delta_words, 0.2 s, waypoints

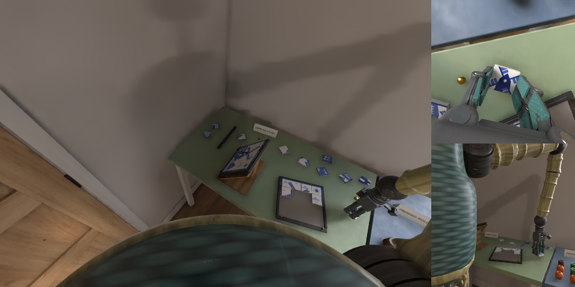R 641 835 288, 0 100 0, -89 0 -45, 49. Camera 883, 0 77 64, 100 1 0

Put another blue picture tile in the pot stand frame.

R left 14 up 34 away 6 ccw 9 close 5
